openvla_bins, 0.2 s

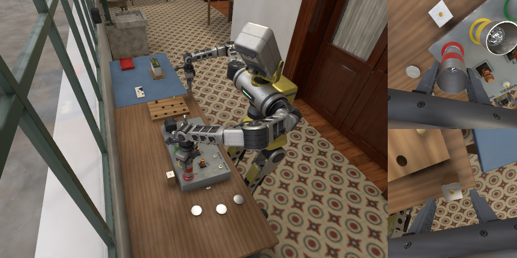R -34 -316 1667, 2 73 69, -20 -67 71, 59. L -29 166 1082, 2 73 69, 52 -60 61, 45. Base. Camera 1020, -2 -73 -69

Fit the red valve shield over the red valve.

128 128 128 128 128 128 138 128 136 135 128 128 128 81 128 128 128
